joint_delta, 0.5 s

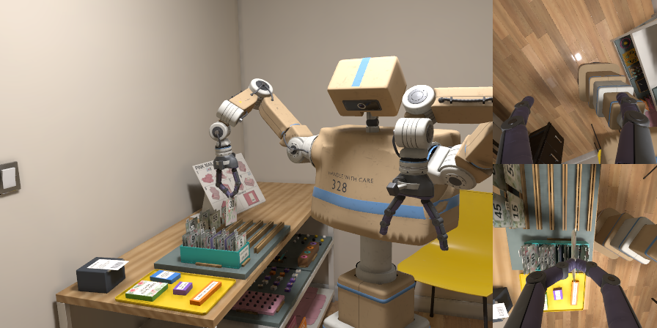R joints 7 132 -6 126 -68 39 9, 219 -468 258, -10 3 -99, -47 88 7, 0, tips 0 -5 144, 0 6 145. L joints 144 46 -109 129 -84 40 -101, 287 291 295, 0 0 -100, 0 -100 0, 126, tips 0 75 146, 0 -74 147. Torso joints 480. Base. Camera 1202 824 659, -63 -76 -18, -77 64 -5

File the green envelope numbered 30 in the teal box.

R475484518489519493516500t500522487i500467476 B500500500
